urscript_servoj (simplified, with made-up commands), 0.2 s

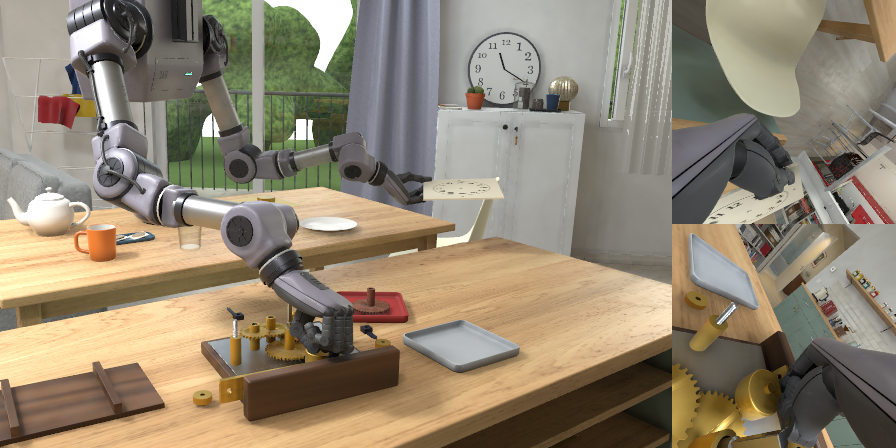R joints 23 30 62 21 -43 -12, 590 -584 890, 10 -26 -96, 99 -6 12, 0, tips 21 44 80, 20 47 125, 5 43 75, -11 40 66, -27 38 59. L joints 11 10 96 155 50 38, 626 349 998, 86 46 22, -19 -11 97, 0, tips 15 -40 124, 21 -52 125, 5 -53 125, -11 -53 121, -29 -52 107. Torso joints 537. Base. Camera 797 -1425 1301, -22 95 -23, 97 24 2
right: servoj([0.4019, 0.5257, 1.0833, 0.3682, -0.7461, -0.2016])
right: rq_move(255)
right: set_thumb([0.021, 0.044, 0.080])
right: set_index([0.020, 0.047, 0.125])
right: set_middle([0.005, 0.043, 0.075])
right: set_ring([-0.011, 0.040, 0.066])
right: set_little([-0.027, 0.038, 0.059])
left: servoj([0.1849, 0.1821, 1.6810, 2.6975, 0.8755, 0.6634])
left: rq_move(255)
left: set_thumb([0.015, -0.040, 0.124])
left: set_index([0.021, -0.052, 0.125])
left: set_middle([0.005, -0.053, 0.125])
left: set_ring([-0.011, -0.053, 0.121])
left: set_little([-0.029, -0.052, 0.107])
set_torso([0.537])
set_base([0.000, 0.000, 0.0000])

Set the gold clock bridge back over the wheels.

right: servoj([0.3929, 0.5378, 1.0874, 0.3836, -0.7432, -0.2053])
right: set_index([0.020, 0.048, 0.125])
right: set_ring([-0.011, 0.040, 0.067])
left: servoj([0.1851, 0.1825, 1.6807, 2.6981, 0.8714, 0.6694])
left: set_thumb([0.026, -0.088, 0.089])
left: set_index([0.018, -0.023, 0.108])
left: set_middle([0.005, -0.040, 0.118])
left: set_ring([-0.011, -0.047, 0.118])
left: set_little([-0.030, -0.051, 0.108])
